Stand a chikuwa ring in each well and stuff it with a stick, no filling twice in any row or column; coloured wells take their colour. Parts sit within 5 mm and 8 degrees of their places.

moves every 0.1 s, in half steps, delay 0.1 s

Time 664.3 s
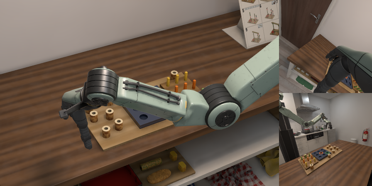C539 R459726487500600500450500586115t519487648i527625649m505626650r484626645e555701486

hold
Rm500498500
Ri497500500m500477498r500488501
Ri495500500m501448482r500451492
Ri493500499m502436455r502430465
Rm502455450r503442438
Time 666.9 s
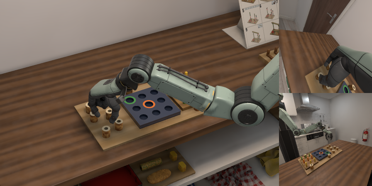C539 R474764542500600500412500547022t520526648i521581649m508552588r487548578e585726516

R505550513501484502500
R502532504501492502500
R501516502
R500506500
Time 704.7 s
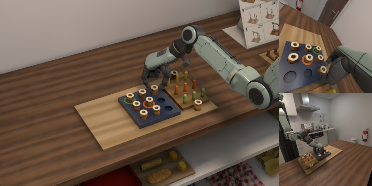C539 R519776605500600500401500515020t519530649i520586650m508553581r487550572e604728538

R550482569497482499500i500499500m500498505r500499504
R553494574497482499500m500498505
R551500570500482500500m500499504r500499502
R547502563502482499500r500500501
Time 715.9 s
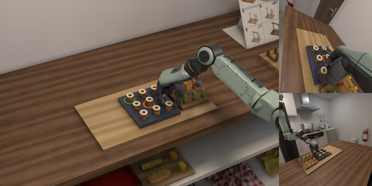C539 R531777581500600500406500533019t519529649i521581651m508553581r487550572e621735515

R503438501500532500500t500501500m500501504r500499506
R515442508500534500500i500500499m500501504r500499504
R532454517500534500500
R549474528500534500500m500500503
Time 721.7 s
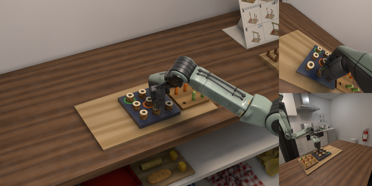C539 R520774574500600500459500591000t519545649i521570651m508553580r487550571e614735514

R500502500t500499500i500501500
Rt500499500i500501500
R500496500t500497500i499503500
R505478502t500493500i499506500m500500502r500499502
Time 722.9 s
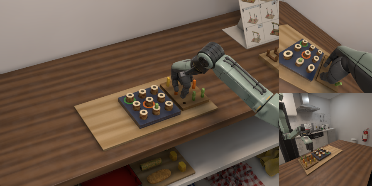C539 R544769588499600500455500589011t519535649i521578651m508552589r487548579e625736510

R578500545501498497500
R568500539501496497500
R554502530500496500500
R534506521
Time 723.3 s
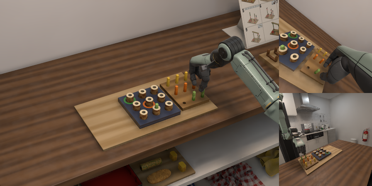C539 R561769598500600500452500588011t519535649i521578651m508552589r487548579e628736507

R517510511
R506508503501500497500
hold
hold
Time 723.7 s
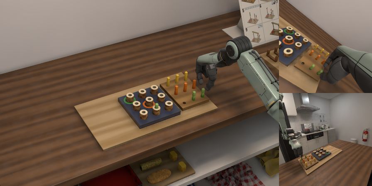C539 R566771601500600500451500587011t519535649i521578651m508552589r487548579e629736506

R500510500t501503500i500497500
R500520500t500507500i500493500
R500524500
R499522498t500506500i501493500
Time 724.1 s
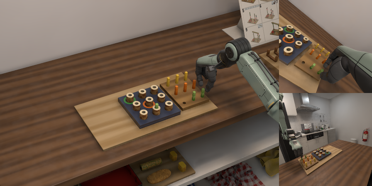C539 R566773601500600500451500587007t519538649i521575651m508552590r487548579e629736506

R499516498t500506500i501493500
R500508500t500506500i501493500
Rt500503499i500496499
R500500500t501506498i501493497m500500497r500500498
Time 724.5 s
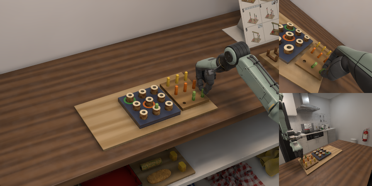C539 R566777601500600500451500587000t519543650i522569652m508552590r487548579e629736505

R500478500t501506497m500499496r500500496
R497452499500502500500
R481430499i501495498m500500496r500500496
R460424497500502500500
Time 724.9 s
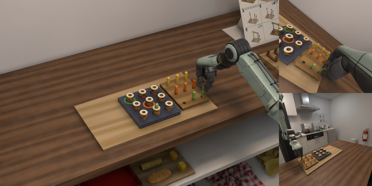C539 R566772600500600500452500588000t519543649i522568651m508552586r487548576e629736506

R431446494500504500500t501505499m500500497r500501497
R407478491m500500497
R396494487500502500500
R396498487500504500500m500501498r500501499
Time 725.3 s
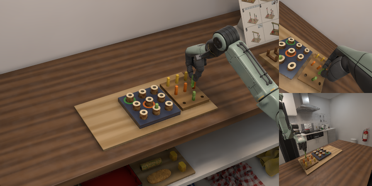C539 R551760599500600500454500589000t519543649i522568650m508552582r487549572e622736514

R396498487
R396500487499502503500
R396500487499502503500
R397500489500502500500
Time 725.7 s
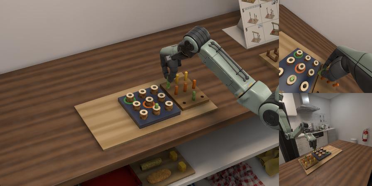C539 R528760596500600500456500590000t519543649i522568650m508553580r487550571e609733522

R399500488500504500500
R401500489
R417506490501502502500
R437512493501502502500
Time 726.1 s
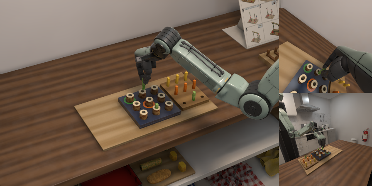C539 R505760593501600500458501591000t519543649i522568650m508553580r487550571e593728527

R461516496
R483518498
R496512500
hold
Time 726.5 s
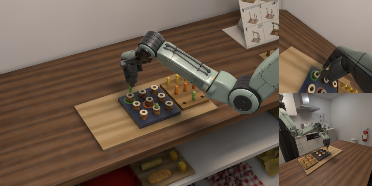C539 R495764592501600500459500591000t519543649i522568650m508553580r487550571e586725528

Rt502506499
hold
hold
R502504499
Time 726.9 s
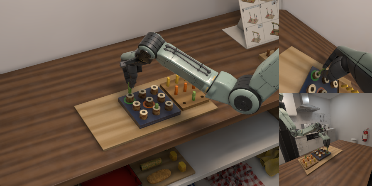C539 R495764592500600500459500591000t520543649i522568650m508553580r487550571e587725528

R502508499
R502514499
R502520499
R502530499
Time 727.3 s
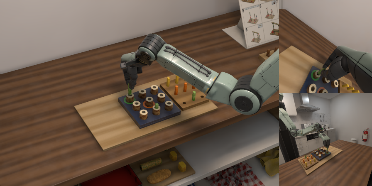C539 R495766592500600500459500591000t520543649i522568650m508553580r487550571e587725528

R499536498
R499532498
R500522500
R500510500
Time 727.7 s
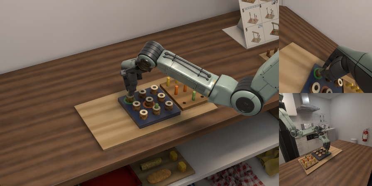C539 R495773591500600500459500591000t520544649i522568650m508553580r487550571e588726527

hold
hold
hold
R500502500t500504499i500497499
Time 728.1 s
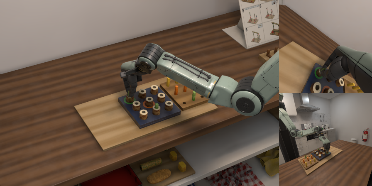C539 R495775591500600500459500591000t520544649i522568650m508553580r487550571e588726527

Rt500501500i500499500
R502502499t500499500i500501500
hold
Rt500499500i500501500
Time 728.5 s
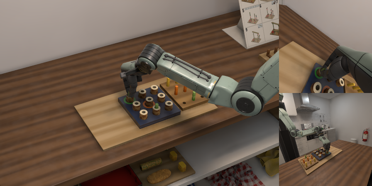C539 R495775591500600500459500591000t519543649i522569651m508553580r487550571e588726527

R501496502t500499500i500501500
R505480504t501496500i500504500
R514464509t500493500i499507500m500500503r500499503
R544472527500498500500i499507500m500498505r500499505
